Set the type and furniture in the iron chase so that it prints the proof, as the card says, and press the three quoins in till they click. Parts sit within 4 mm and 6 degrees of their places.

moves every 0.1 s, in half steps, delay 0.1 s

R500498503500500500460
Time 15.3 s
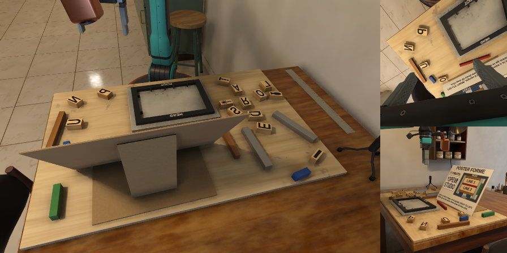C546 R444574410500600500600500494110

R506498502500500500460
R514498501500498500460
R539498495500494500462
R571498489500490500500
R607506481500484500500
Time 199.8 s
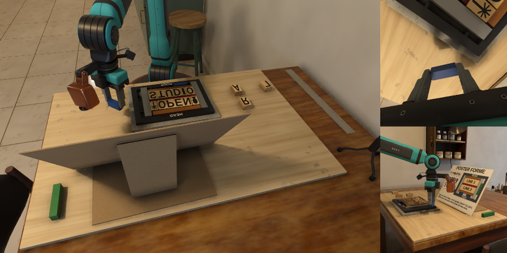C546 R447629405499600500591501459049

R599498621501430498500
R599498621500430497500
R596498618500432497500
R591498612500436497500
R575502593501448498500
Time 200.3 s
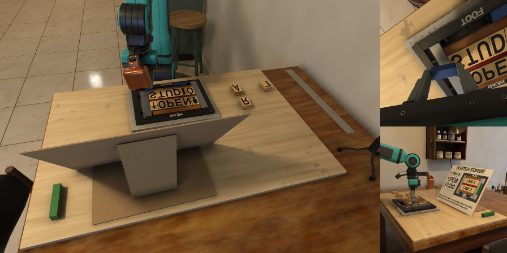C546 R464629427500600500600500502049

R557508571501460498500
R534514544501476498500
R517514523
R507510510500496500500
hold
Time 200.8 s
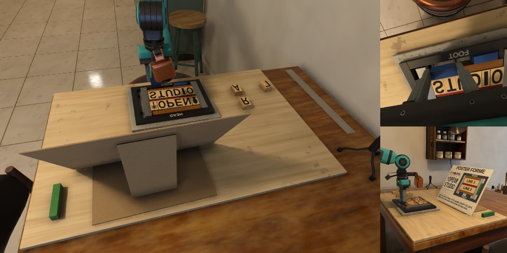C546 R473632439500600500597500525049

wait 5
R499498502
hold
hold
R499508502
R499518502
R499522502
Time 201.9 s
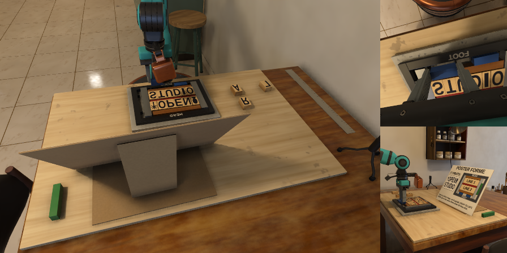C546 R473633439500600500597500525049

R500518500
R501510496
R502504491
R502500491
R502498494
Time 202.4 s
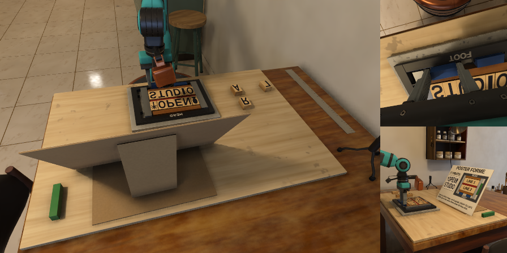C546 R473636438500600500597500525049

R500500500
R500506503
R499514504
R499520504
R499524504
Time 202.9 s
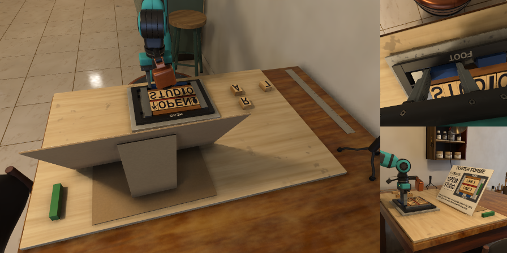C546 R473637438500600500597500525049

R500524503
R500522503
R499520502
R499522502
R499520502
R499510502
R499498502
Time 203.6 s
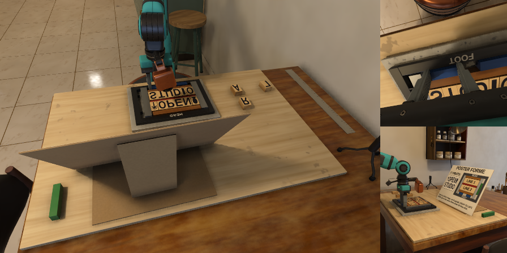C546 R473640438500600500597500525049

R499496502
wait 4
R499498502500500500510
R499498502500500500509
hold
hold
hold
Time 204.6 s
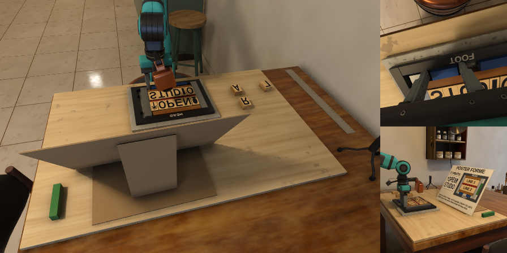C546 R473640438500600500597500525058

hold
R500490503
R499480502
R497466500500502500500
R489460494502504501500
R469464479504512501500
R445476460509520502540
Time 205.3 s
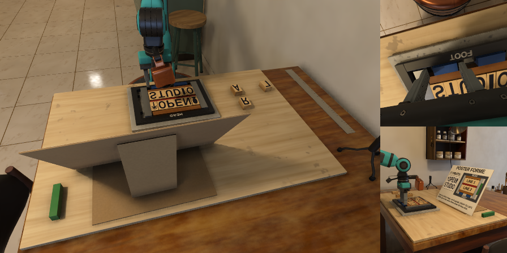C546 R472635437500600500597500524058

R415488437514532501540
R392494420517540501540
R379496408520546500500
R373498403522548501500
R374498398522550501500
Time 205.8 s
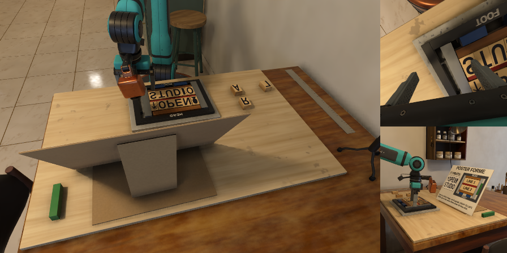C546 R454633423501599511600499499102

R376498395521550499500
R380498391521550496500
R385498387519550495500
R389498382519550495500
R394498379519550492500
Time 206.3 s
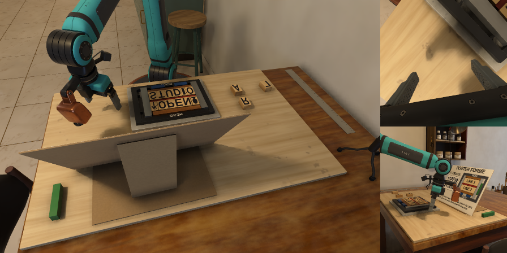C546 R430632400510597524593499464102

R400498374519548492500
R408498367518548489500
R420496361517548488500
R432496355515550487500
R448496347514550485500
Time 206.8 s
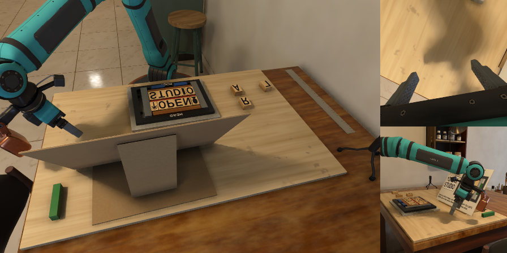C546 R411632373526592530576500434102

R467496342514550485500
R494496337513550483500
R519496336512550481500
R547496342509548482500
R569496357507546480500
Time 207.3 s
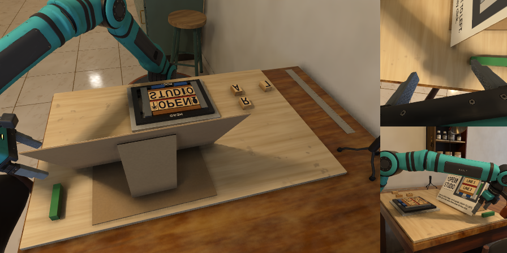C546 R407632340546585526548501412102

R573496387505538484500
R566500420503530487500
R545502454
R527504478499510494500
hold
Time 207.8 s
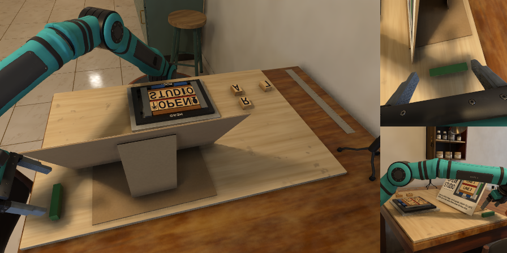C546 R419632321558580517528500404102

R507502498
hold
hold
hold
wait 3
R503496502
